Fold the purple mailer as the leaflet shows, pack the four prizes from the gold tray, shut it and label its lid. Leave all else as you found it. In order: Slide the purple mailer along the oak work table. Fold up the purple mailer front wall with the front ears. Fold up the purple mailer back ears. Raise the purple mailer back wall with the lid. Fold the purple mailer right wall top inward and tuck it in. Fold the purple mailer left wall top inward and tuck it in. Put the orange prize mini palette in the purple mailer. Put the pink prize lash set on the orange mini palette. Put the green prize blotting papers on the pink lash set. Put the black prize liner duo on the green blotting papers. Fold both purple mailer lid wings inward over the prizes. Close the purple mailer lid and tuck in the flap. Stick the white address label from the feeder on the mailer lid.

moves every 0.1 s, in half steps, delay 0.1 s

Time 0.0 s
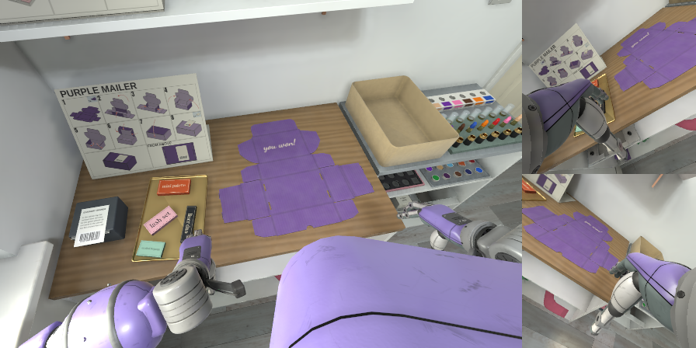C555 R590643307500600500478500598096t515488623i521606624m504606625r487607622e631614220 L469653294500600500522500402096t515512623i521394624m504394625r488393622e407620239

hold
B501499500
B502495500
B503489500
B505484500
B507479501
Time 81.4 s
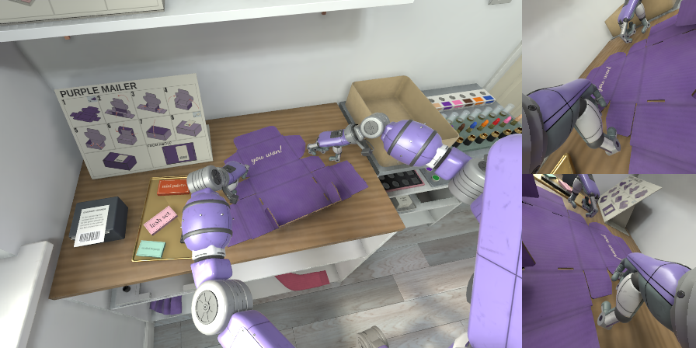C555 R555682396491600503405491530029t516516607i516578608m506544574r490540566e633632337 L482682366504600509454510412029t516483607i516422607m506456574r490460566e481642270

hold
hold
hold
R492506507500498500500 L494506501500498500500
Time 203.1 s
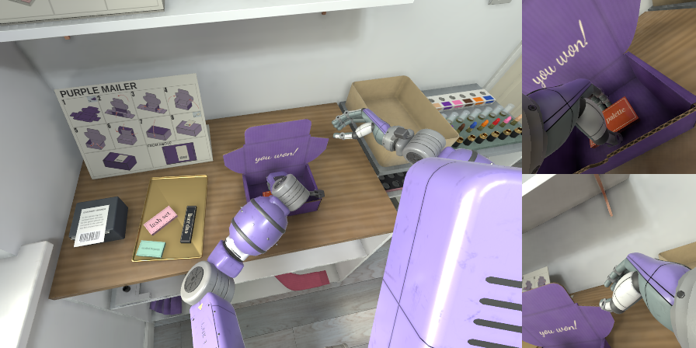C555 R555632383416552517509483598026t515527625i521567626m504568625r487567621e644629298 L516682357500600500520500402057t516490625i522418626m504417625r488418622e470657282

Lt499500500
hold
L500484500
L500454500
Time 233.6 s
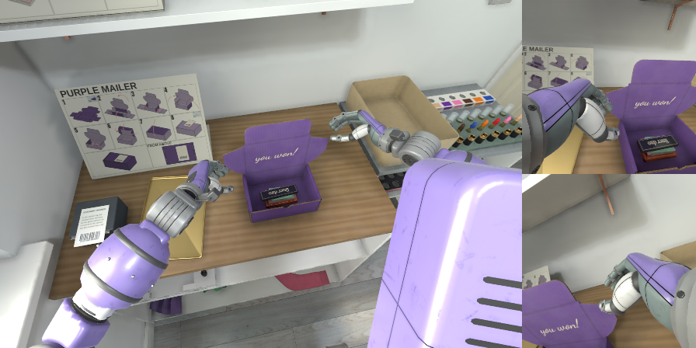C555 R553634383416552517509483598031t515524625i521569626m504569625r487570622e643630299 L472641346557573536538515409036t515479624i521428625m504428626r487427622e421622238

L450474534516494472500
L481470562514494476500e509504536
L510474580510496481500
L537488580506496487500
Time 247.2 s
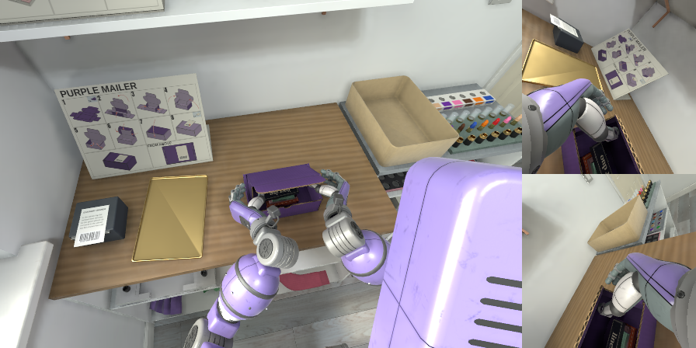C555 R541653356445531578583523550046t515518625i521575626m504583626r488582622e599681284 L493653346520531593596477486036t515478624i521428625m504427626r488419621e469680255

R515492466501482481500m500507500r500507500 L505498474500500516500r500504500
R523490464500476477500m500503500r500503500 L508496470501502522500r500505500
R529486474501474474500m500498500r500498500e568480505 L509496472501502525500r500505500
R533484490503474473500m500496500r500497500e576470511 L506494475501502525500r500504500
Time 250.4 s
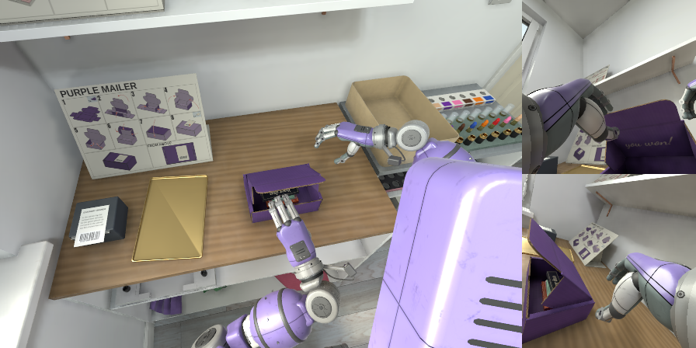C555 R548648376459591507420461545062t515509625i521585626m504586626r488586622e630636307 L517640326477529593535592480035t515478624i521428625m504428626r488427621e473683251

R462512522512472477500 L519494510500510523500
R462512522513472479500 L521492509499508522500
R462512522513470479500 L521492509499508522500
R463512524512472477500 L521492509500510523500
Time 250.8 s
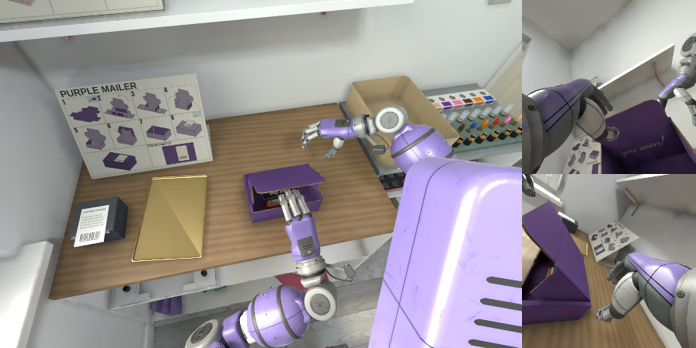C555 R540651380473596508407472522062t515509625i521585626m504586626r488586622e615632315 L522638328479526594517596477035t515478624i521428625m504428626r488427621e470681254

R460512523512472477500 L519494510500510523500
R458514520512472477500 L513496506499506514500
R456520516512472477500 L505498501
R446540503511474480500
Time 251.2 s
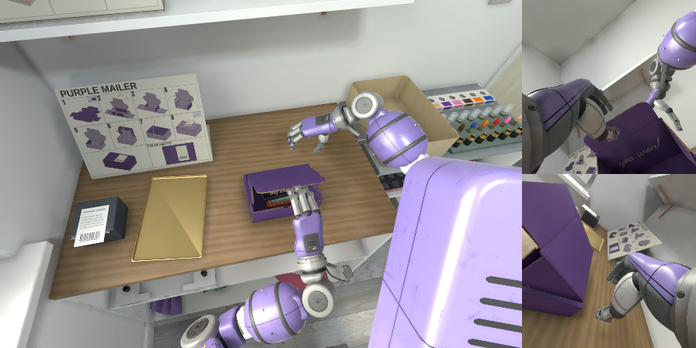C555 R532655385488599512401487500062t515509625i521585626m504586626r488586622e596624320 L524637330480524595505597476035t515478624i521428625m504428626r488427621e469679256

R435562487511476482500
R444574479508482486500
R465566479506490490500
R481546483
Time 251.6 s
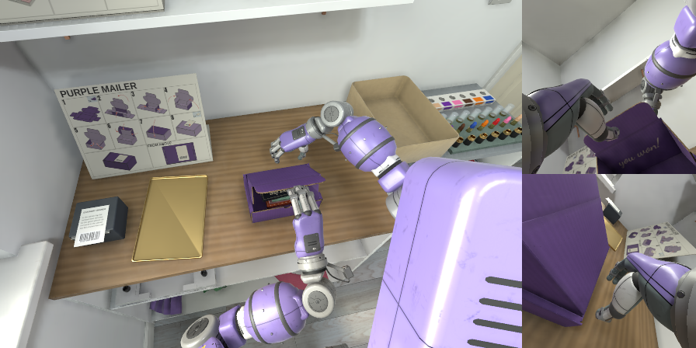C555 R521669381496599517401499485062t515509625i521585626m504586626r488586622e586628319 L524637330480524595505597476035t515478624i521428625m504428626r488427621e469679255

hold
hold
hold
R500500496500498500500 L496498516t500499500i500501500m500502500r500501500e494492513
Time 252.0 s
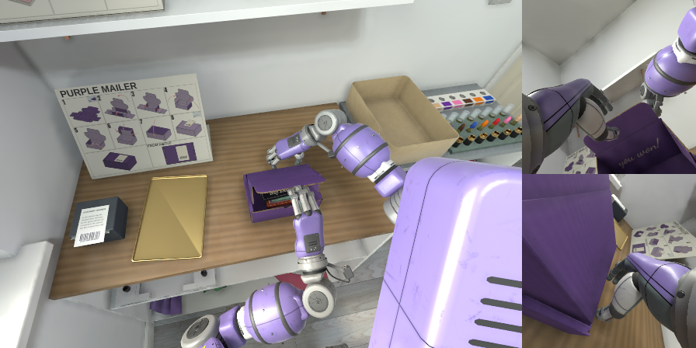C555 R520671381497598517401499485062t515509625i521585626m504586626r488586622e586629319 L524637329480524595505597476035t515478624i521428625m504428626r488427621e469679255

R497500490 L491496533t500496500i500504500m500505500r500505500e493486520
R498502489 L490500538m500505500e496488516
R500500493 L491504536t500496500i500504500m500506500r500505500e497490511
R501500495 L493504527t500496500i500504500m500506500r500504500
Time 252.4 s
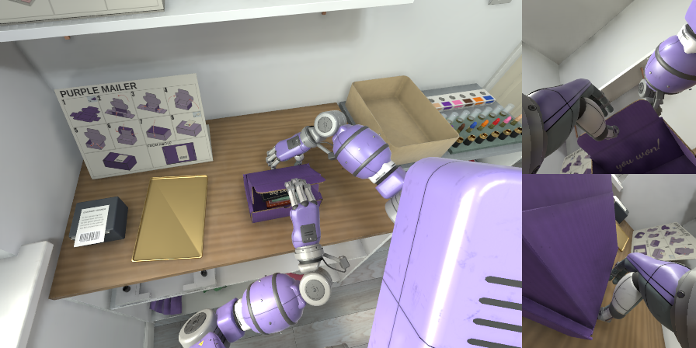C555 R520671379497598517401499485062t515509625i521585626m504586626r488586622e588631319 L523637337480524595505597476026t515474624i521432625m504434626r488432621e467677259

L497504518t500496500i500504500m500506500r500504500
R500500500 Lt500496500i500504500m500506500r500504500
L501500502500498500500t500496500i500504500m500506500r500504500
Ri501500500 L500500500t500496500i500504500m500506500r500504500
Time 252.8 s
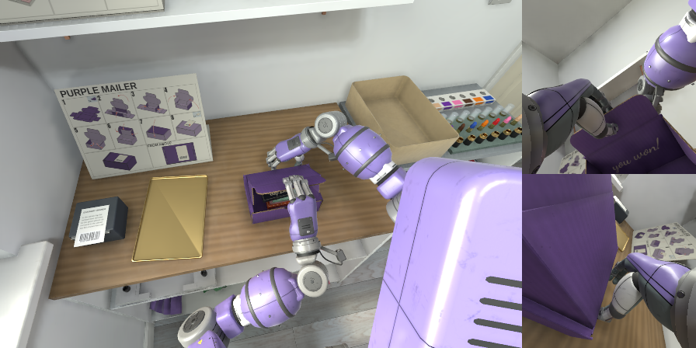C555 R520671378497599517401499485062t515509625i521585626m504586626r488586622e588631319 L522638339480524595505597477016t515470624i521437625m504441626r488437621e467676260

Lt500496500i500504500m500506499r500504500
Lt500496500i500504500m500506499r500504500
Lt500495500i500504500m500505500r500505500
Lt500495500i500505500r500505500
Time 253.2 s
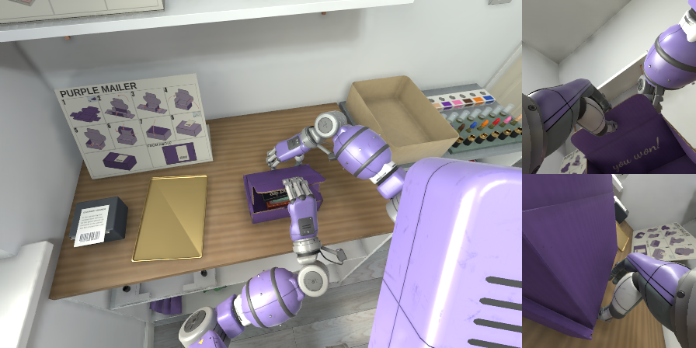C555 R520671379497599517401499485062t515509625i521585626m504586626r488586622e588631319 L522638339479524595506597476006t515466625i521442625m504448625r488442621e467676259

Lt499500500i500505500m500499500r500505500
Li500505500r500505500
L501506497508500502500i500505500r500502500
L500512493514500504500t501488496i500504498m500505498r500502499
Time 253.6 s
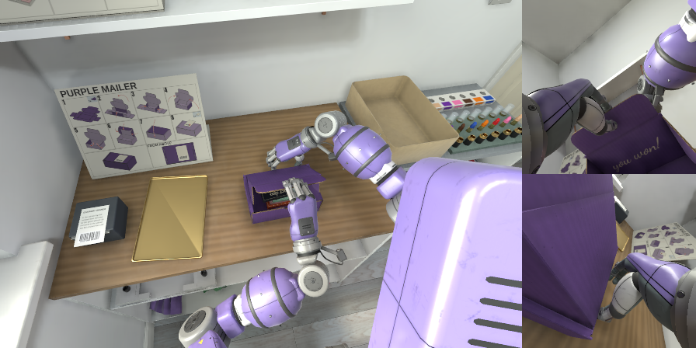C555 R520671379497598517401499485062t515509625i521585626m504586626r488586622e588631319 L522638339479522595505598479004t515466625i521447626m504447625r488446622e467677259

L500516493516500504500t502477492i499509495m500508497r500504498
L501518495518500503500t503470487i499513493m500509496
L500520496518500503500t503473488m500509495r501505498
L501522497518500503500m501510495r501506498
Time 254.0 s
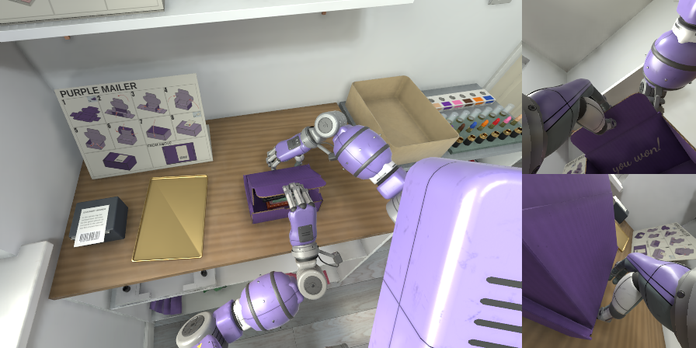C555 R520671378497598517401499485062t515509625i521585626m504586626r488586622e588631319 L522641337479509597502600491000t515461624i522448624m503448625r487446622e466678256

L499524503518500503500t503475489
L499526505515500503500r501506497
R499502498500498500500i500501500 L497528511513500502500r501507497
R499502498t501499500 L496528514511500503500
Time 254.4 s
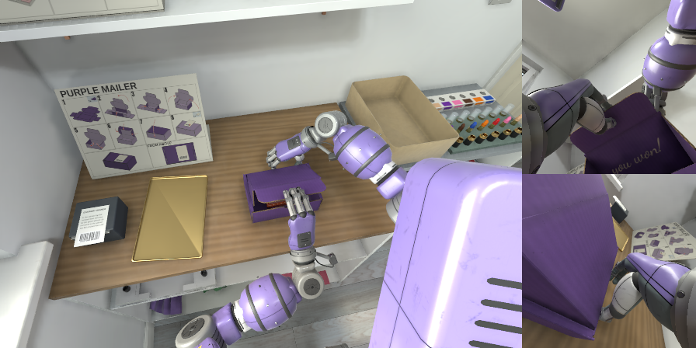C555 R520671379497598517401499485062t513509625i519586625m504586626r488586622e588631319 L523645337479496598499600504000t516460623i523447625m504448626r487446622e466678255

L495528519508500502500
Rt503499500i502500500 L492526523t502478490i497515493m500512493
Rt504499500i503500500 L494518522500500500500t503477489i497514494m500510495r501506498
Rt505499500i505500500 L493514520
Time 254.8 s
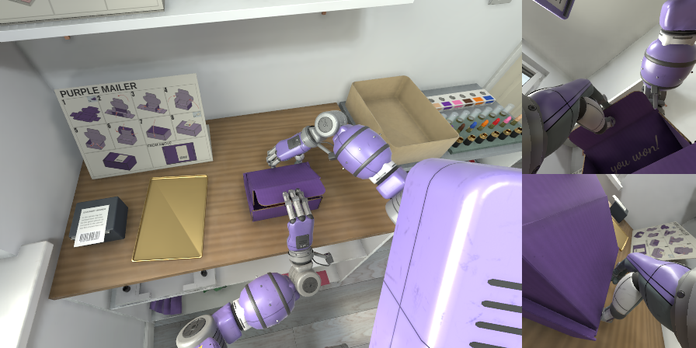C555 R520671379497598517401499485062t512509624i517586625m504586626r488586622e587630319 L523648338480490597497600509000t515457622i521446625m502446626r487445623e466678256

Rt506498500
Ri506499500
Rt506498500 Lt504477489i499518492m502513494
Rt507498500 L493510520t504475487i498519491m502514493r502509496
L494512525t504474487
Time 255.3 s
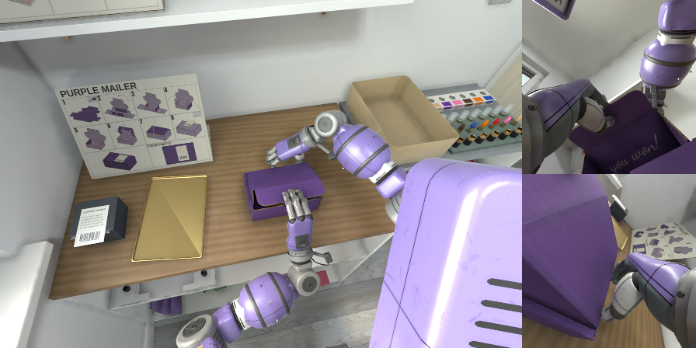C555 R520671379497598517401499486062t513509624i519585625m504586626r488586622e587630319 L522648338479490597497599510000t516456621i526445626m504445627r487444623e466678256

Ri506500500 L495510526
Rt507498500 L495510531495498499500i489517492r501508497
Rt507498500i506501500 L495508531
Rt507499500i506501500 L495506526495500499500
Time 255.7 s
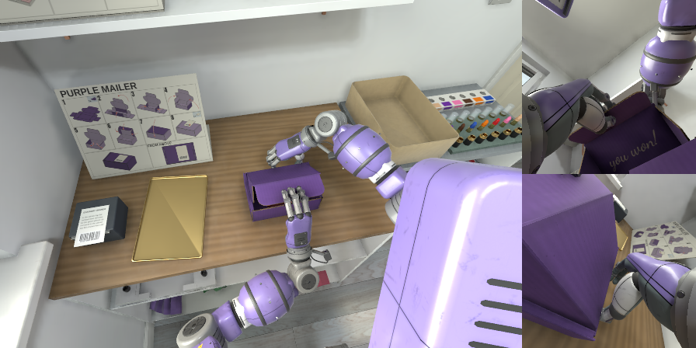C555 R520671380497598517401499486062t515508624i520584625m504586626r488586622e587630319 L522649341479491597498600509000t516457622i521444626m505444627r488444623e467678257

L494504522493500500500t504472485i502521491e497492511
Rt505499500 L494504522492500498500
L494506522491500496500
Rt504499500i505501500 L494508522
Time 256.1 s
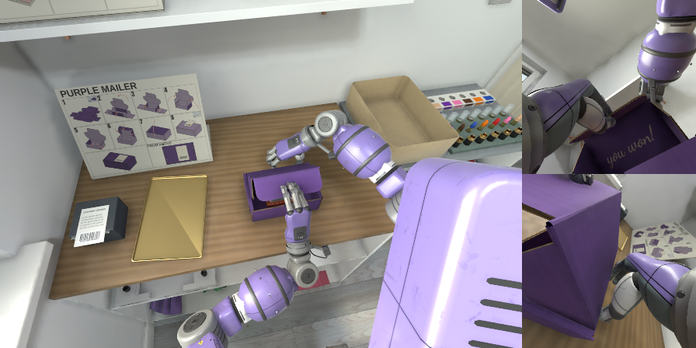C555 R520671380497598517401499486062t516508624i521585625m504586626r488586622e587630319 L521648343479492597498600507000t516458623i519445626m505444627r488445623e466677259

L495512519492500498500
Ri505502501
hold
hold
Rt503499501 L501506509487500498500t501485494i500511496m499508497r500504498
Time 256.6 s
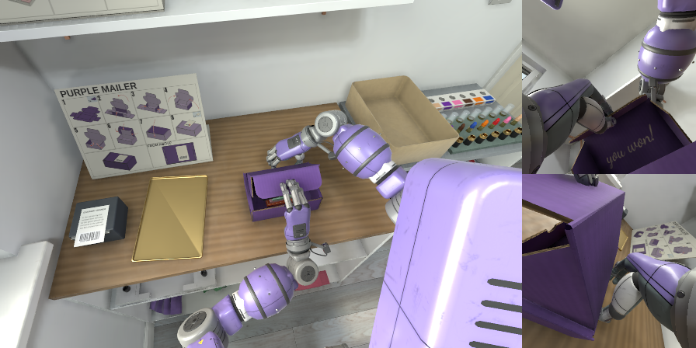C555 R520670380497598517401499486063t516508624i521586626m504586626r488586622e587630319 L521647344479493597498600507000t516458623i519444626m505443627r488445623e467676259

L502496503484500496500t500501500i500501500m500501500r500501500
L502492496478500494500i500499500m500499500r500499500
Rt501500500i502501500 L504488491474500495500t500501500i500498500m501498500r500498500
Rt500509500i498497500m500497500 L505484488470500492500t500501500i500498500m501497500r500497500
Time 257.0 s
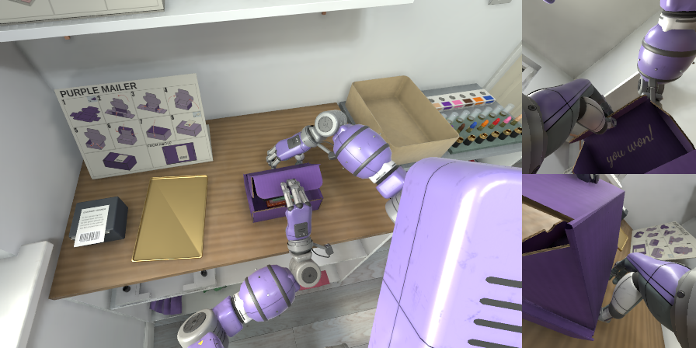C555 R520670379497599517401499485064t517507625i524586626m504586626r488586622e588630319 L522646343478504597500600496003t516460623i519443626m505442627r487444623e467677257

R500502496t499519498i497491499m500494499 L505480488469500490500t500502500i500498500m501497500r500497500e508504502
Rt500526497i498487499m500493499 L505478485468500493500t499509500i500492499m500491499r500488500
Rt501515498i499490499m500497499 L505474485471500494500t499515501i501485499m499489498r500481500
Rt500501500i500499500m500501500 L505478485474500495500t499515501i502483498m498488499r501488498
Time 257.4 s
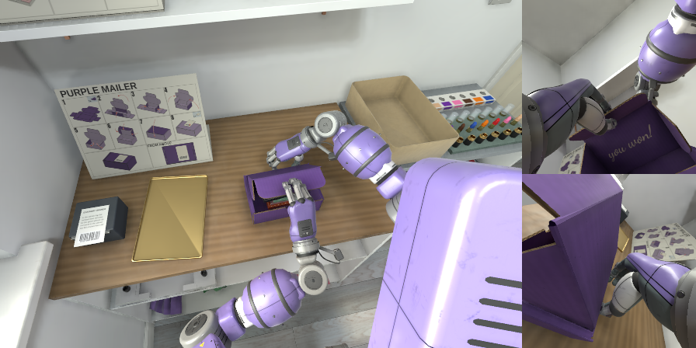C555 R520671378497599517401499484041t516523624i521578625m504580625r488586622e588631319 L522643341479524595505597477009t516463623i519439626m506438627r487439623e468678258

Rt499486502m500499501r500492500 L505484488474500495500i501492500m499494500r500495498
Rt499481502i501510501m500504501r500498500 L504490491476500495500t500505500i501499500m499498500r500501499
Rt499484500i501513500m500505500r500502500 L502496492482500497500i500503501
Rt500490500i501512500 L500502493489500497500
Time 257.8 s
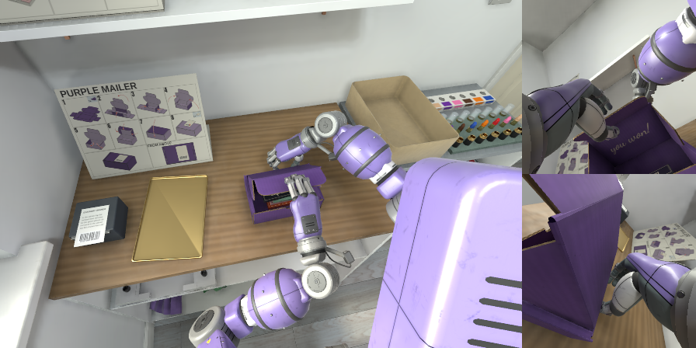C555 R520671378497598517401499484051t515515625i521581626m504581625r488582622e588631319 L524640337480544587510590457036t515478624i521426625m504427626r487427621e474679261

Ri500508499m500503500 L502504496t500501500
L502502499
hold
Ri500498500
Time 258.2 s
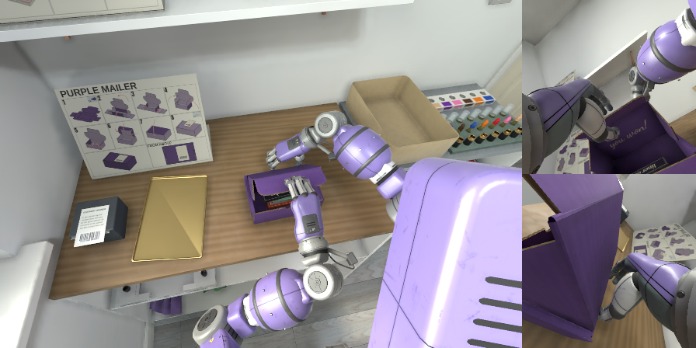C555 R520671378497598517401499484066t515508625i521591625m504586625r488586622e588631319 L524640337481547586510588454036t515478624i521427626m504428625r488427622e475679261

Ri500496501
Ri500495501 L499502498
L501506495e496498498
Ri500498500 L506512490e499502494
L505520488500498500500e499506487
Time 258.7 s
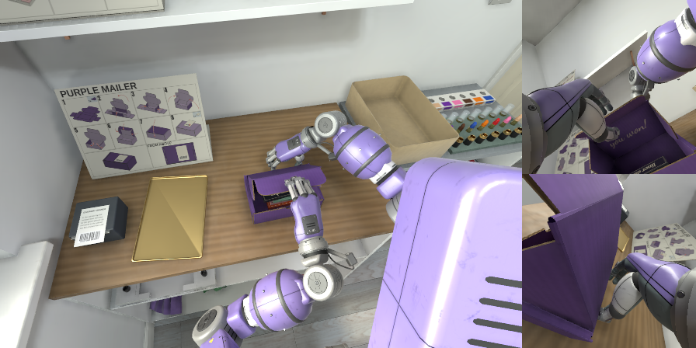C555 R520671378497598517401499484063t515508625i521586626m504586625r488586622e588631319 L524641336481547586510588454036t515478624i521427626m504428625r488427622e474679260

L503530489e496510481
L502536492
L501542495
L501544497
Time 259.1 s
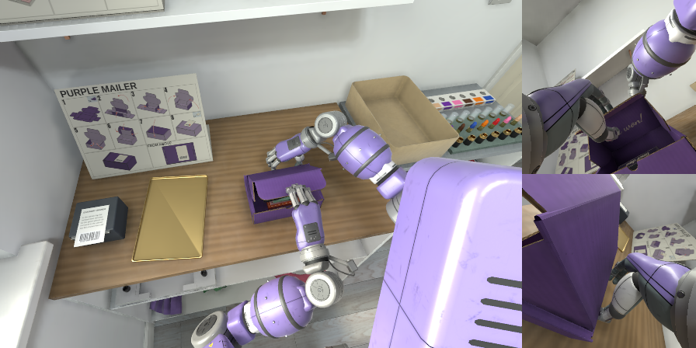C555 R520671378497598517401499484063t515508625i521586626m504586625r488586622e588631319 L525648334480547586511588454036t515479624i521427626m504427625r488427622e474681255

L499542503
L498538508
L496538514e489500493
L496532516
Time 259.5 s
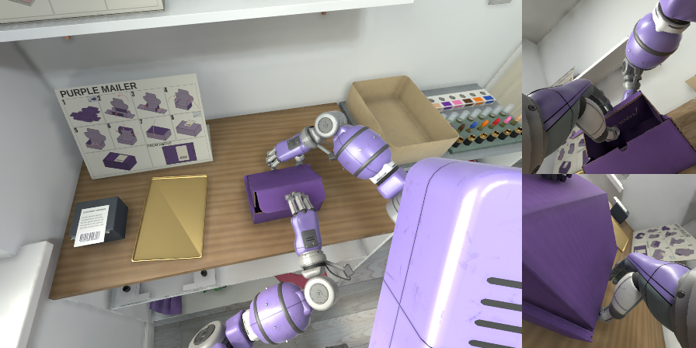C555 R520671378497598517401499484063t515508625i521586626m504586625r488586622e588631319 L525656334480547586511588454036t515479624i521427626m504427625r488427622e472682252

L495526519m500501500
L496524521
L496522521
Ri501499500 L496518521
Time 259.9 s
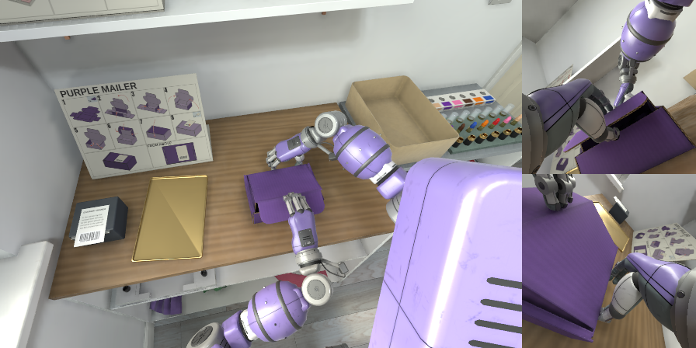C555 R520671379497598517401499484063t514508625i520586626m504586625r488586622e588631319 L524661338480547586511588455036t515479624i521427626m504429624r488427622e471682252

L494518522
Rt502500500 L492514523m500495503
Rt503500500 L492510523m500492504
Rt504500500i503500500 L493508520m500488506
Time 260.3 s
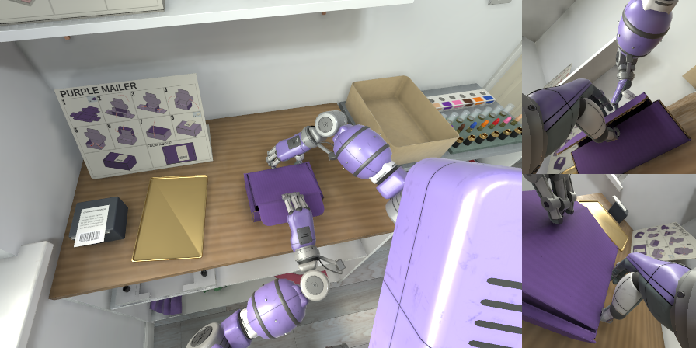C555 R520671379497598517401499485062t512508624i518585625m504586625r488586622e587630319 L524664340480546586511589455033t515480624i521427626m504436620r488427622e471682252

Rt505500500i504500499 Lm499486508
Rt506500500 Lm499483509
Lm499481509
Rt507500500i505501500 Lm499479509
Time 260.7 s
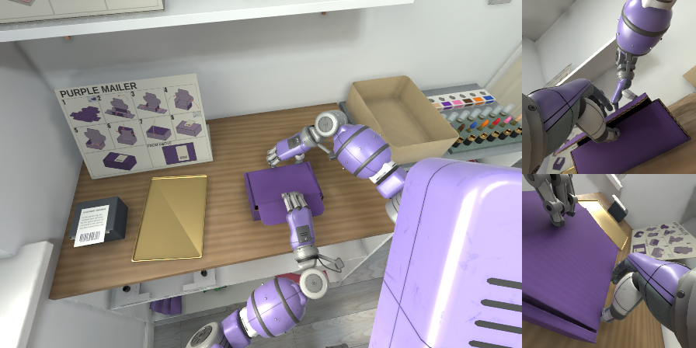C555 R520671380497598517401500486061t512509624i518585624m504586625r488586622e587630319 L524664341480546586511589455032t515480624i521427626m504437620r488427622e471682252

Rt508499500i505501501 L495504512t500498501m499476509
L499504498m499474509
Rt508499501i506501501 L504500484500500500500m499473509e496500498
Rt508499501 L506490478505500501500m499474507
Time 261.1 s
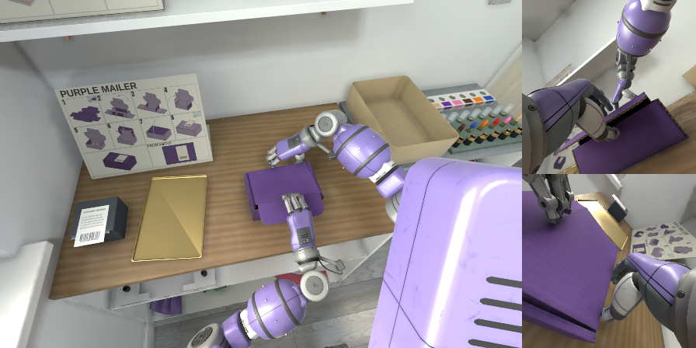C555 R520671380497598517401499485062t514508624i519585625m504586625r488586622e587630319 L524664338480546586511589455036t515478625i521427626m504427626r488427622e471683251

Rt507499501i506500501 L505478481514500504500t500501499m499481503
Ri504500500 L503466482525502506500m500498499
Rt502500500 L504458479532502507500m501515496
Rt500501500 L503454482536500507500m501516497
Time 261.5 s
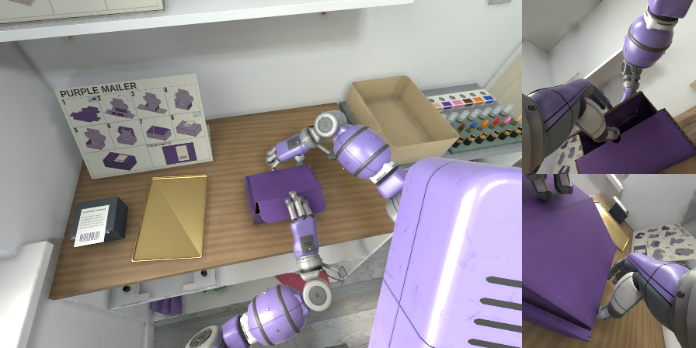C555 R520671378497598517401499484064t520507625i525585626m504586625r488586622e588631319 L525657334479530593507595471042t515479624i521427626m503416628r488427622e470683250

Rt499501499i499500500 L505458488535500508500m501511497
Rt498501499 L503468494533500509500m500505499e490488515
Rt497500499i498500500 L501476497529500506500m500502499
Rt497500500i499500500 L500486500516500504500
